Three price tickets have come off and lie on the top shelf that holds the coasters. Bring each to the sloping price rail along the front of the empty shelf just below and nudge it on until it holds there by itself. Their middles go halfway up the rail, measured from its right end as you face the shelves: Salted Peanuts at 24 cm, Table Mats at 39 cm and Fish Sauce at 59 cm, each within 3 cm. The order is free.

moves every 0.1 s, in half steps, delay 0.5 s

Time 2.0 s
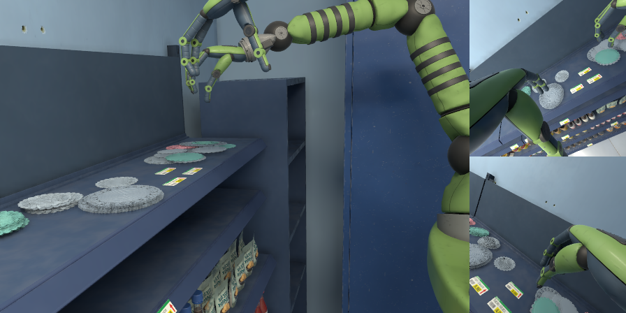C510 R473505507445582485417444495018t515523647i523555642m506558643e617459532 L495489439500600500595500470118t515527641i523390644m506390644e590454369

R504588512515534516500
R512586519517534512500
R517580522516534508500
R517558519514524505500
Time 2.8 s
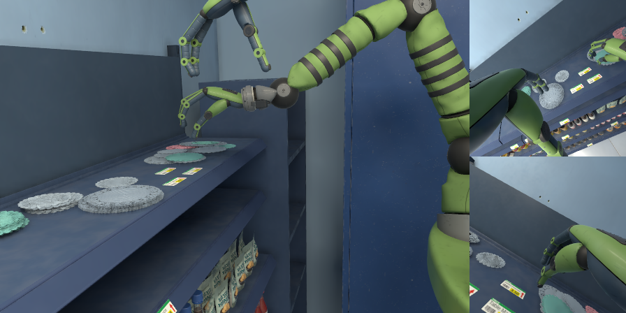C510 R468528506428569509432427508025t515521647i523561644m506561644e606459507 L494489438500600500595500470118t515527641i523390644m506390644e590454369

hold
hold
hold
R502512499
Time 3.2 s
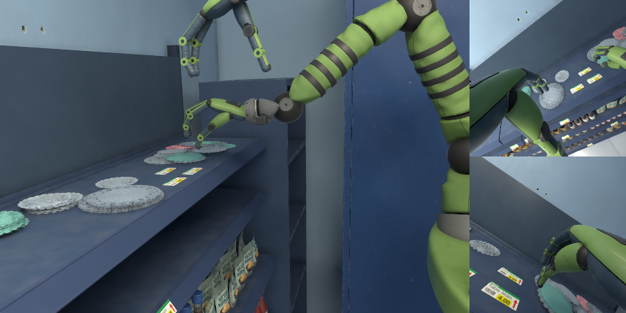C510 R469532508428567515433426509025t515521647i523561644m506561644e605459503 L495489439500600500595500470118t515527641i523390644m506390644e590454369

R502528499
R500540497
R500544497500498500500
R500536497
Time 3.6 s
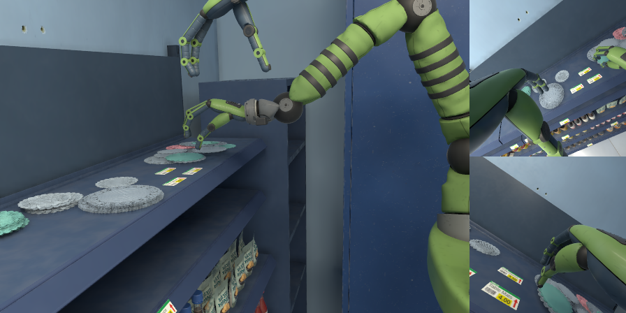C510 R469532508428567516433426510025t515521647i523561644m506561644e605459503 L494489438500600500595500470118t515527641i523390644m506390644e590454369

R502526499
R503516500
R503514500
R503512500
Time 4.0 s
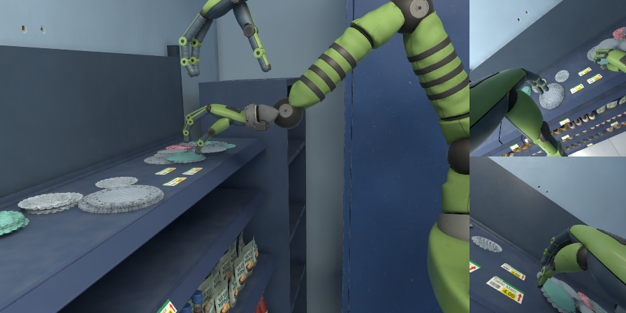C510 R469538508428567516433426510025t515521647i523561644m506561644e602461502 L494489438500600500595500470118t515527641i523390644m506390644e590454369

R503512500
R503510500
R503510500
hold
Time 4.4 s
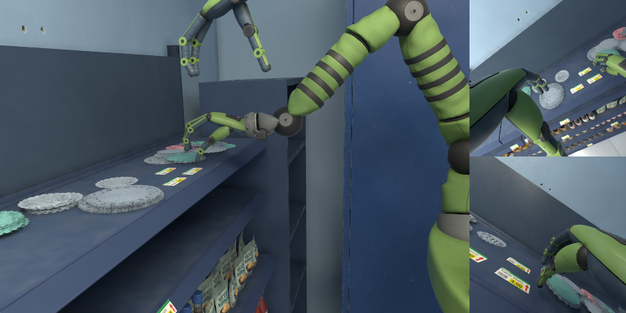C510 R469541508428567515433426509025t515521647i523561644m506561644e599462502 L494489438500600500595500470118t515527641i523390644m506390644e590454369

hold
R503502500
hold
hold
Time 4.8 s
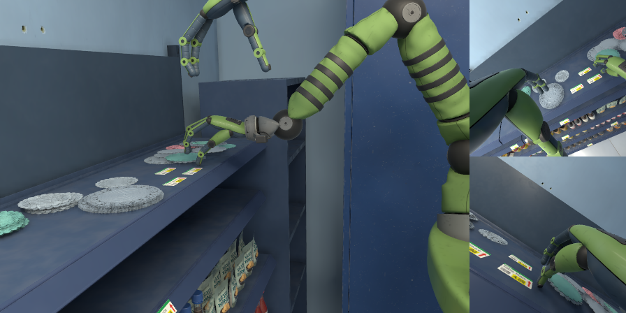C510 R469543508428567515433426509025t515521647i523561644m506561644e598463502 L494489438500600500595500470118t515527641i523390644m506390644e590454369

R501502494
R499502488
R498502484t501498500
R497502482
R497502482t501497500
R497502482t501496500
hold
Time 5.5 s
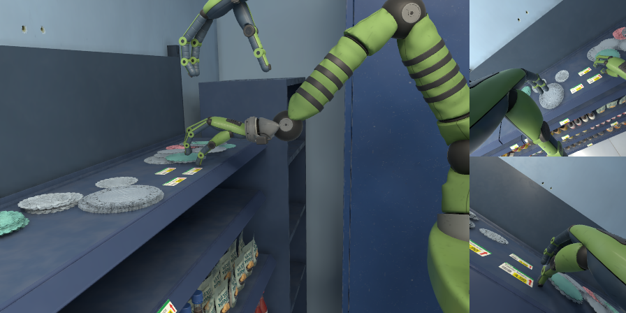C510 R469544507428567515433426509023t514522647i523561644m506561644e598463501 L495489438500600500595500470118t515527641i523390644m506390644e590454369

Rt503496500
Rt504496500
Rt505496500
Rt505495500
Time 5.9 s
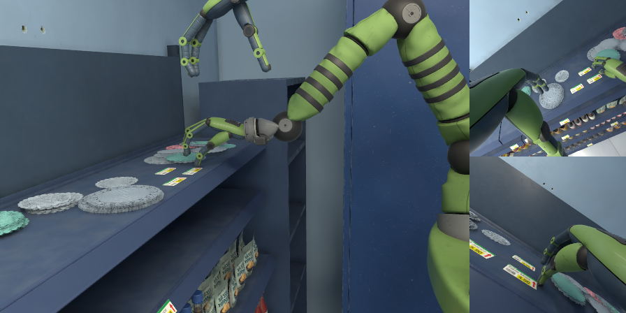C510 R468544505428567515433426509023t514523647i523561644m506561644e597463500 L495489439500600500595500470118t515527641i523390644m506390644e589454369

Rt506495500
Rt507495500
hold
R502504493497500502500t507495500
R503504498484500505500t507495500
R504504502470500510500t508495500
R505504506457500513500
R506504508454500515500
R505504504463500511500
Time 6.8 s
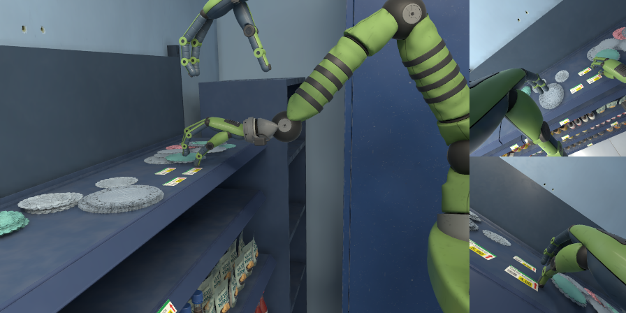C510 R468544505428567516433426509024t513522647i523561644m506561644e597463500 L495489439500600500595500470118t515527641i523390644m506390644e590454369

Rt508495499
R502496493
R502490493t507494499
R503486498
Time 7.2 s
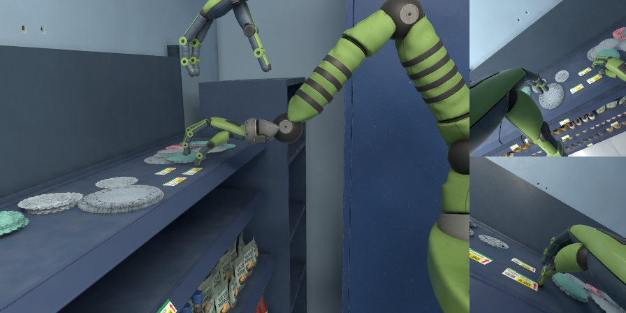C510 R468544506425565507437425520024t514522647i523561644m506561644e597464505 L495489439500600500595500470118t515527641i523390644m506390644e590454369

R506486505500498500500
R506488508510498497500
R506492511522500493500t500497500
R502500506533500490500t495500500e501496469
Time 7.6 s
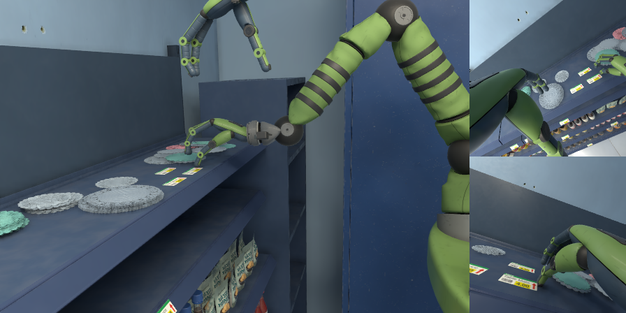C510 R469544507423563499439426529023t515522647i523561644m506561644e597464508 L495489439500600500595500470118t515527641i523390644m506390644e590454369

R500506497535500490500t494501500 L503500500
R500510490527500492500t496502500
R500510490
R499508486t499501500 L503498500
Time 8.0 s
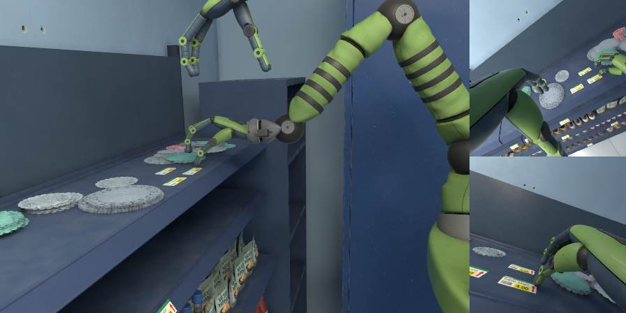C510 R469542508423564500438426527026t522520647i523561644m506561644e598463508 L495489438500600500595500470118t515527641i523390644m506390644e590454369

R498506484
R495504481
R494504479
Rt501497500 L503498500
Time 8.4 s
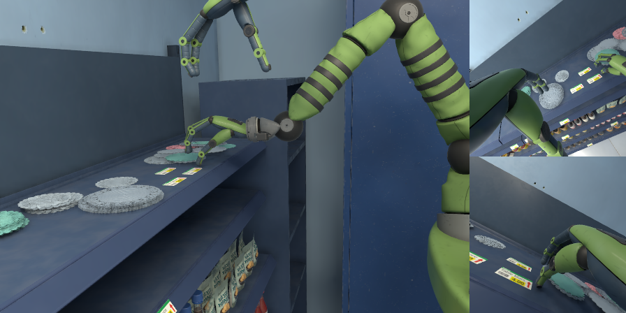C510 R469543508426567511435425515025t516521647i523561644m506561644e598463503 L495489438500600500595500470118t515527641i523390644m506390644e590454369

R500504490498500501500t501496500
R503504498486500505500
R504504505470500510500t504495500
R506506511457500513500
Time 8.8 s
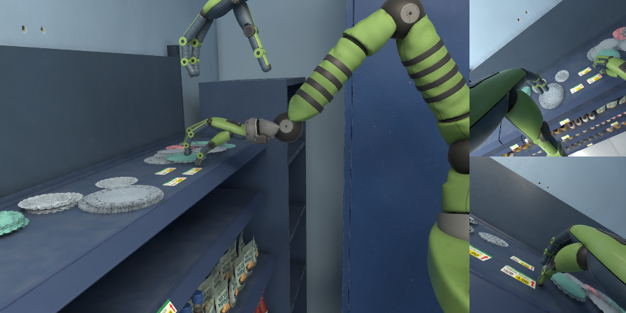C510 R468544506427567512434426513022t514524647i523561644m506561644e597463501 L495489439500600500595500470118t515527641i523390644m506390644e590454369

R507508512449500516500t505494500
R508508514447500516500t506494500
R507508512449500516500
R504500505461498512500t506493499
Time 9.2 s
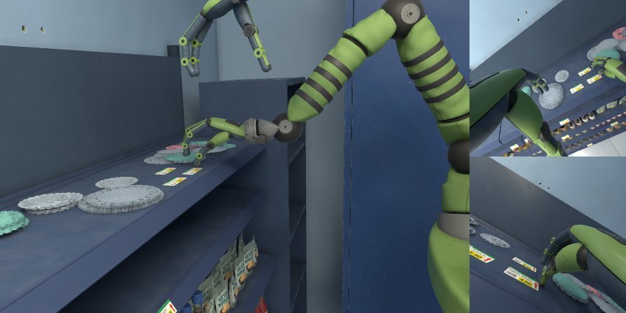C510 R468544505426566510435425516022t512523647i523561644m506561644e597463502 L495489439500600500595500470118t515527641i523390644m506390644e590454369

R502490496
R500482493t503493499
R501478492t500496499
R502482496t497500500
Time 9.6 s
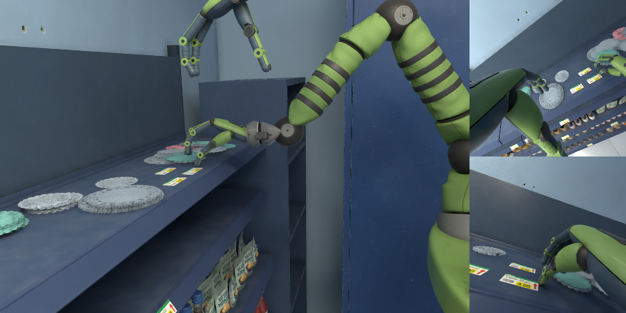C510 R469544507421561495441427534022t513523647i523561644m506561644e596464510 L495489439500600500595500470118t515527641i523390644m506390644e590454369

Rt496501500 L503498500
R502494499
Rt498501500
hold
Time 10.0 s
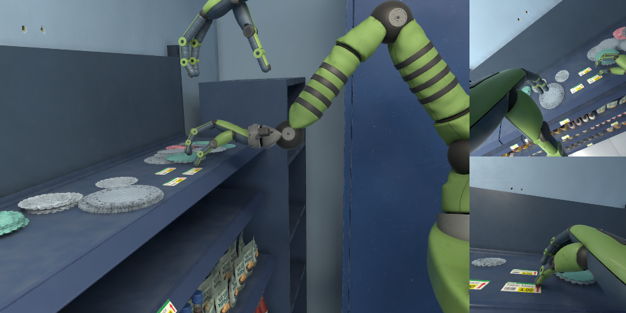C510 R468543506419557486444430543026t519520647i523561644m506561644e596464512 L494489438500600500595500470118t515527641i523390644m506390644e590454369

hold
R503498500
hold
R506496501
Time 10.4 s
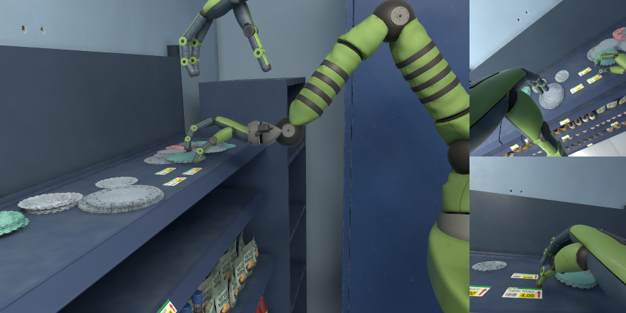C510 R468541506419556486444430544025t515521647i523561644m506561644e596464512 L494489438500600500595500470118t515527641i523390644m506390644e590454369

hold
L504498502
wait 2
R503492508515500496500
R504488512528500491500
R505492514541500488500
R506500511546500485500
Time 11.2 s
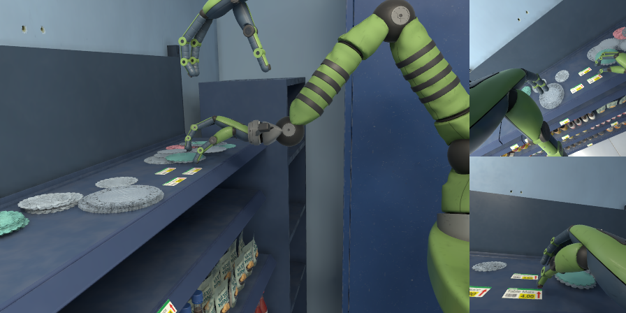C510 R469541506419556486444430544025t515521647i523561644m506561644e597464512 L494489438500600500595500470118t515527641i523390644m506390644e590454369

R502508503549500485500
R501512494549500485500
R499514488543500487500
R499512486534500489500
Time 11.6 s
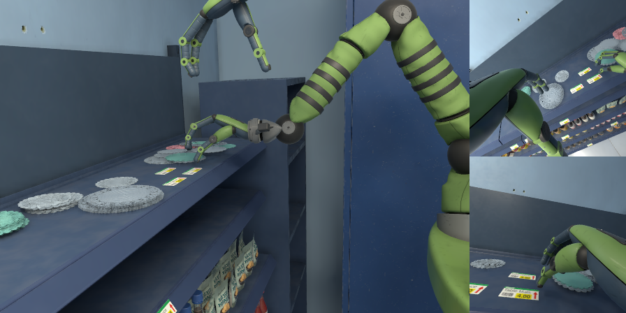C510 R469540508421560493441427536025t515521647i523561644m506561644e598463511 L495489439500600500595500470118t515527641i523390644m506390644e590454369

R499510486
R497508487
R498506484504500499500e493506475
R498504484
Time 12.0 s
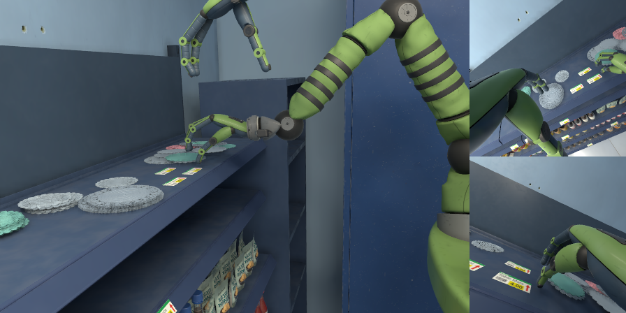C510 R469542508426566509436425516025t515521647i523561644m506561644e599462506 L494489439500600500595500470118t515527641i523390644m506390644e590454369

R497502482
R497502482t501497500
R497502487
Rt503497500
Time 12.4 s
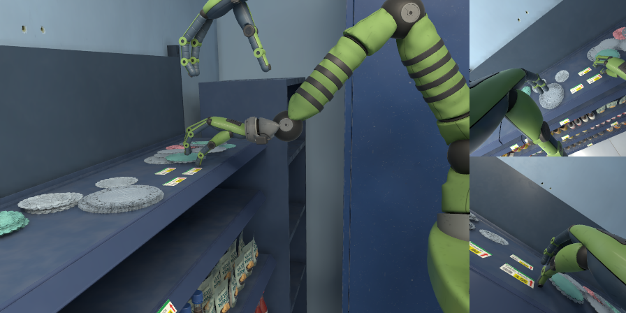C510 R469544507428567515433426510023t514522647i523561644m506561644e598463502 L495489439500600500595500470118t515527641i523390644m506390644e590454369

Rt504496500
hold
Rt505496500
Rt506496500
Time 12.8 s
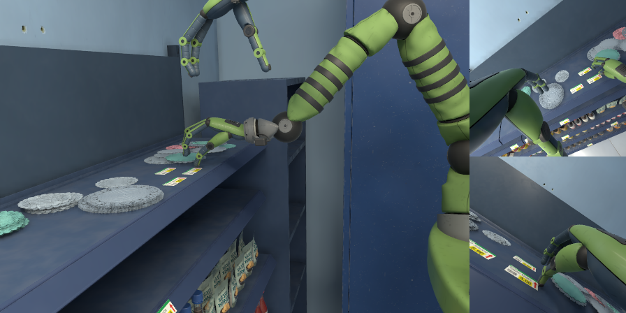C510 R468544505428567516433426509023t512523647i523561644m506561644e597463499 L495489439500600500595500470118t515527641i523390644m506390644e589455369

hold
R501502492t507495500
R501502492496500501500
R502502496484500505500t507495500
R503504500470500510500t508495500
R506504505457500513500
R508504507454500515500
R506504501463498511500t508495500
R503502498t509495500
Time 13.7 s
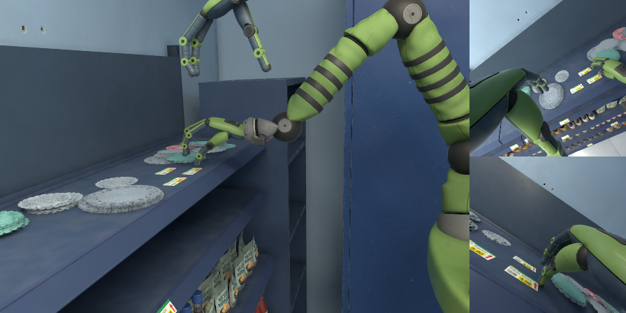C510 R468544505427567515434426510024t513522646i523561644m506561644e597463499 L495489439500600500595500470118t515527641i523390644m506390644e589455369

R502496493
R502490493
R503488498
R506486505498500501500
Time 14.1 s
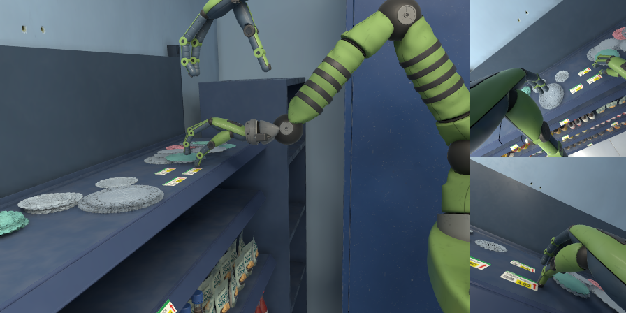C510 R468544507423564502439425526024t514522647i523561644m506561644e597464506 L495489439500600500595500470118t515527641i523390644m506390644e589455369

R508488507509500498500
R508492514519502495500t496502500
R506496511521500494500t493503500 L503498500
hold
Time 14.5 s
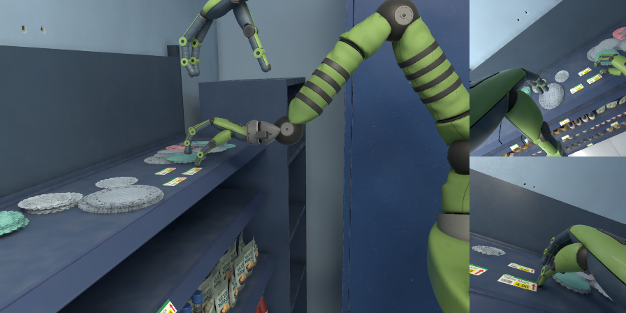C510 R468543507423563499439426528026t516520647i523561644m506561644e597464508 L494489439500600500595500470118t515527641i523390644m506390644e590455369

Rt497502500
R503498500502500499500
R503498500 L503500500
hold
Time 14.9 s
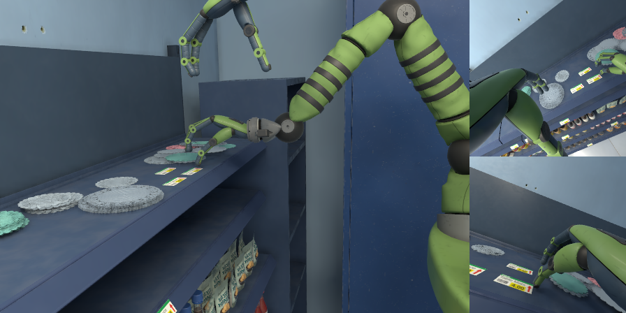C510 R469542508424564503438425523026t518519647i523561644m506561644e598463507 L495489438500600500595500470118t515527641i523390644m506390644e590455369

L502500503t500498501i500503500m500503500
L495510514504500499500t500496502i500505500m500505500
R503498500 L488520524506500498500i500505500m500505500
L481530535510500497500t500495501i500505500m500505500
L479534539510500497500t500495501i500505500m500505500
L479534541512500496500t500494501i500505500m500505500
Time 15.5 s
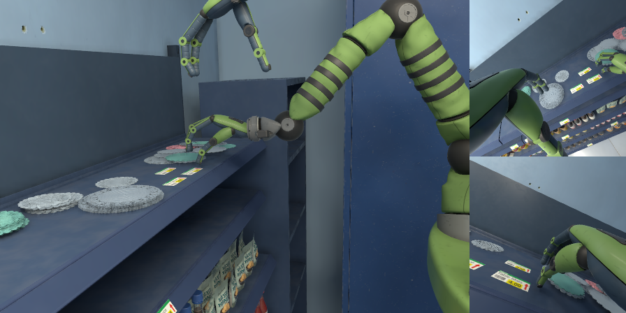C510 R469542509424565505437425521025t515521647i523561644m506561644e599463507 L494489438500600500595500470118t515527641i523390644m506390644e590455369

L479534541512500496500t500493503i500505500m500505500
L477536543512500496500t500490502i500505500m500505500
L476536541512500496500t500491499i500505500m500505500
L476536541512500496500i500505500m500505500
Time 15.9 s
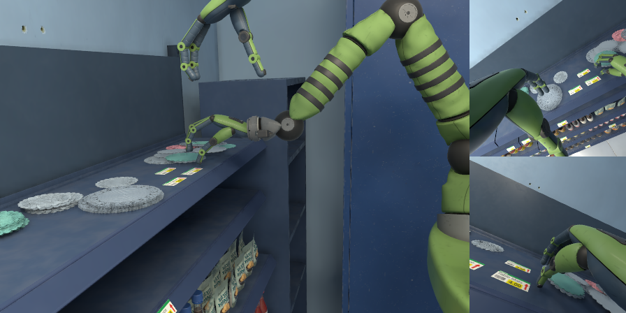C510 R469542509424565505437425521025t515521647i523561644m506561644e599463507 L492493442501600503595500470112t515523642i523396644m506396644e587455371

L478536540512500496500t499503500i500505500m500505500
L478536540510500497500t499503500i500505500m500505500
L479536541510500497500t500500499i500505500m500505500
L477536543510500497500t500495498i500505500m500505500
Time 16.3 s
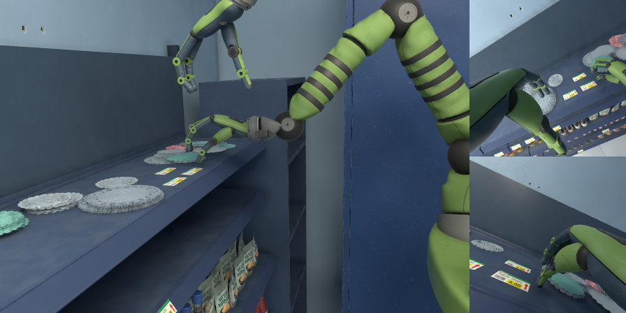C510 R469542509424565505437425521025t515521647i523561644m506561644e599462507 L489498449504599509595499470094t516512646i523403644m506403644e583455374

L477536543512500496500i500505500m500505500
L477534543512500496500t500496500i500505500m500505500
L478536540512500496500t500497500i500505500m500505500
L478536540512500496500t500496501i500505500m500505500
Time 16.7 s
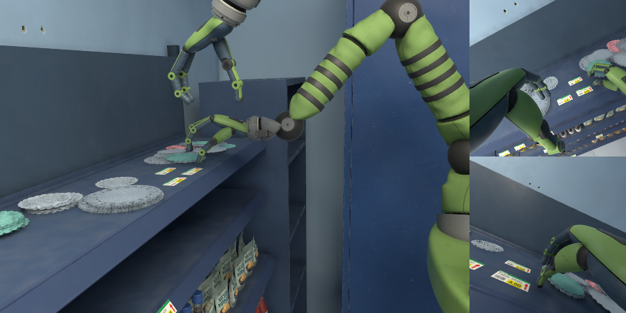C510 R469542509424565505437425521025t515521647i523561644m506561644e599462507 L485504455506599515595499470090t514514645i523409644m506409644e578457377

L478536540512500496500t500495501i500505500m500505500
L476536541513500497500t500495501i500505500m500505500
L477536543513500497500t500496501i500505500m500505500
L476536541512498496500t500495501i500505500m500505500
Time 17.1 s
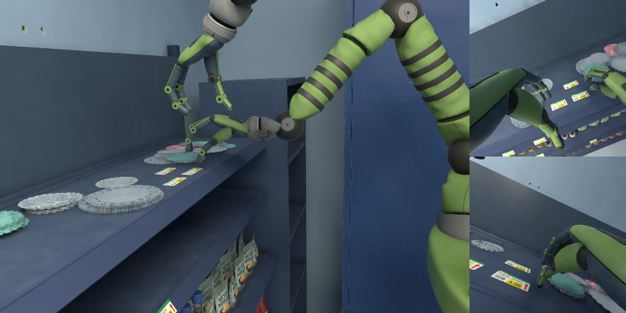C510 R469542509424565505437425521025t515521647i523561644m506561644e599462507 L481510462508597521595498469078t515508643i523415644m506415644e573458380

L478536540512498496500t500495501i500505500m500505500
L478536540512500496500i500505500m500505500
L478536540510500497500t500496500i500505500m500505500
L476536541510500497500t500496500i500505500m500505500
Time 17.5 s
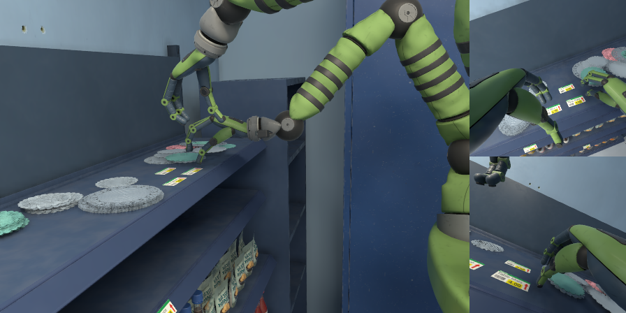C510 R469542509424565505437425521025t515521647i523561644m506561644e599462507 L477516469511596527595498469066t515502644i523422644m506421644e568460383

L477536543512500496500t500495500i500505500m500505500
L477536543512500496500t500495501i500505500m500505500
L479536541512500496500t500495500i500505500m500505500
L478536540512500496500t500495500i500505500m500505500
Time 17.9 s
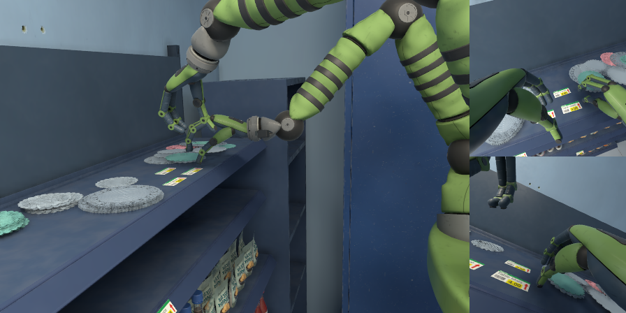C510 R469542509424565505437425521025t515521647i523561644m506561644e599462507 L473521476513594533595498469055t515497645i523428644m506428644e563463387

L479536539510500497500t500495500i500505500m500505500
L486534531509500498500t499495500i500505500m500505500
L496532524t499495500i500505500m500505500
L502528516t500495500i500505500m500505500
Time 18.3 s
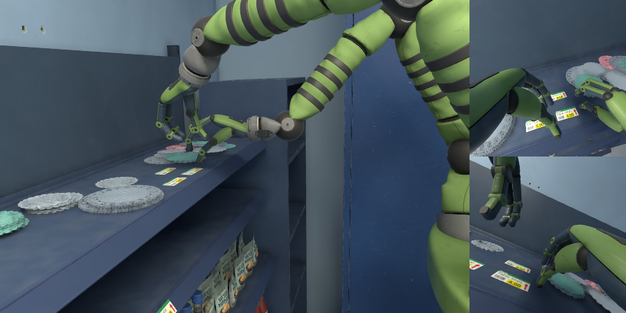C510 R469542509424565505437425521025t515521647i523561644m506561644e599462507 L469527482515591538595497469042t515491646i523434644m506434644e557467390

L505528514t500495500i500505500m500505500
L507528512t500495500i500505500m500505500
L507528512t500495500i500505500m500505500
L509528511t500495500i500505500m500505500
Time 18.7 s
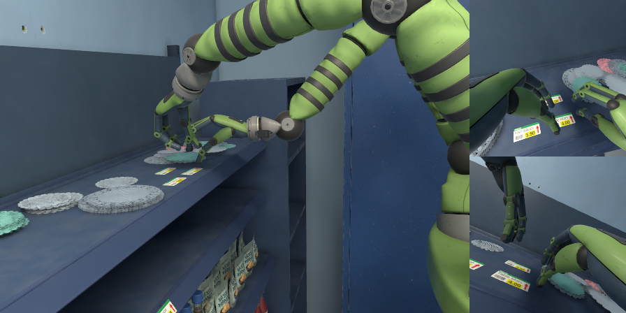C510 R469542509424565505437425521025t515521647i523561644m506561644e599462507 L466533488517589543595497469029t515484646i523441644m506440644e552470393

L507528509t500495500i500505500m500505500
L507528509t500495500i500505500m500505500
L507528509t500495500i500505500m500505500
Lt500496500
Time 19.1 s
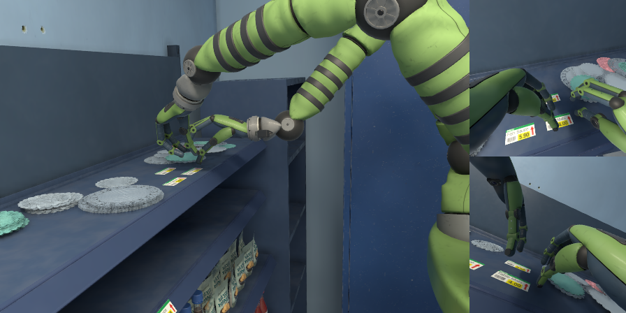C510 R469542509424565505437425521025t515521647i523561644m506561644e599462507 L466537491517588544595498469016t515478647i523447644m506446644e551471394

L504510505t500496500
Lt500496499
hold
Lt500496499
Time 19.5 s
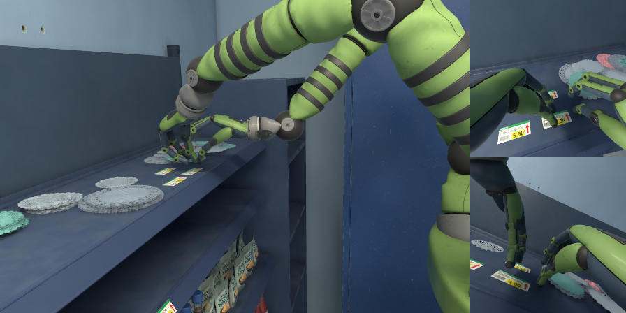C510 R469542509424565505437425521025t515521647i523561644m506561644e599462507 L467542492517588544595498469004t515472647i523453644m506453644e550471395

Lt500495500
Li499503498m500502499
hold
L504498499
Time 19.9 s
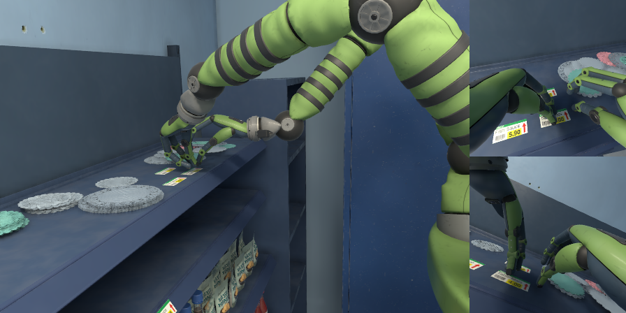C510 R469542509424565505437425521025t515521647i523561644m506561644e599462507 L467544493516588544595498469000t515468646i523455644m506455644e550472396

L504496499
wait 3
L503502500
L503508500
L503512500
L503514500
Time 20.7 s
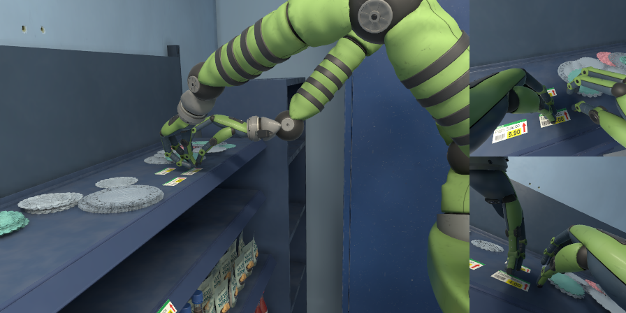C510 R469542509424565505437425521025t515521647i523561644m506561644e599462507 L467544493516588544595498469000t515466646i523455644m506456644e550471396

L503514500
L503514500
hold
hold
L503506498
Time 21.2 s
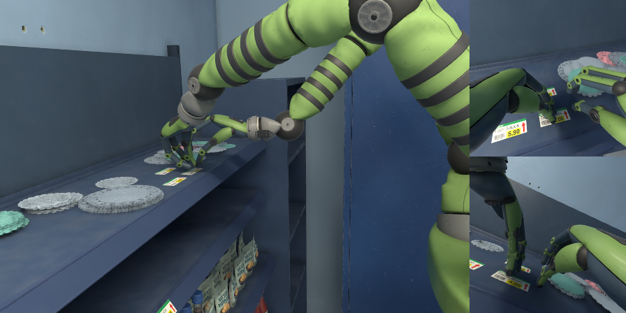C510 R469542509424565505437425521025t515521647i523561644m506561644e599462507 L467545493516588544595498469000t515466646i523455644m506456644e550472396

hold
hold
R501502492515506496500
R502508483527510492500
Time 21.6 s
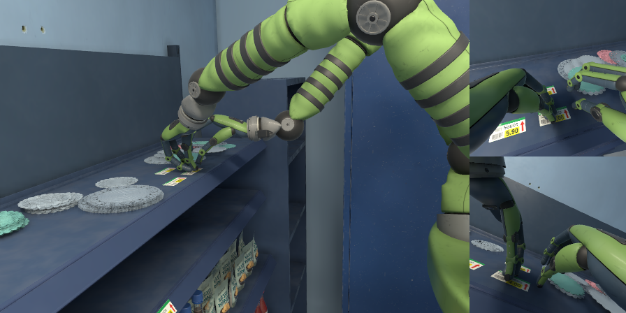C510 R469542509424565505437425521025t515521647i523561644m506561644e599462507 L467546493516588544595498469000t515466646i523455644m506456643e550472396

R500510477530510490500
R500510477524508492500
R497506480
R497504480
R494504479
R494502479t501497500
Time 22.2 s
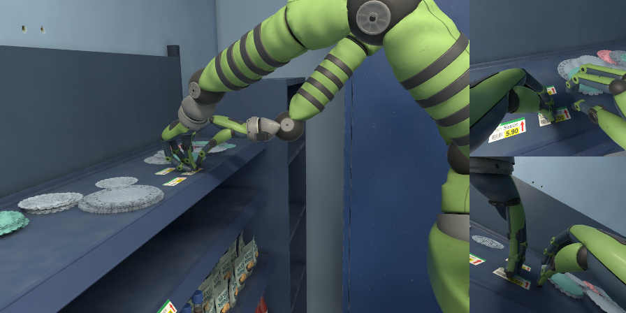C510 R469543508427567514435425516025t515521647i523561644m506561644e598463502 L467546493516588544595498469000t515466646i523455644m506456643e550472396

R495502484
Rt501496500
Rt503496500
Rt504496500
